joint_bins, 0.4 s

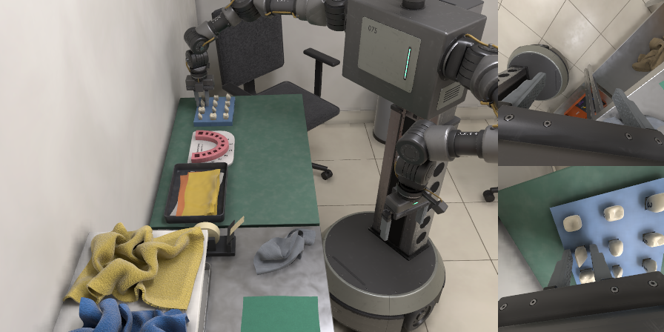R joints 77 73 -113 61 -57 12 30, 383 -716 38, 0 -1 -100, -79 61 0, 29. L joints 101 52 -119 132 -70 -8 -111, 379 328 149, 0 -1 -100, 99 -14 0, 108. Torso joints 755. Base. Camera 1190 850 1096, -42 -65 -63, -82 58 -5

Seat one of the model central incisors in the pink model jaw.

127 128 128 128 129 128 128 46 128 128 128 128 128 128 128 250 128 128 128 128
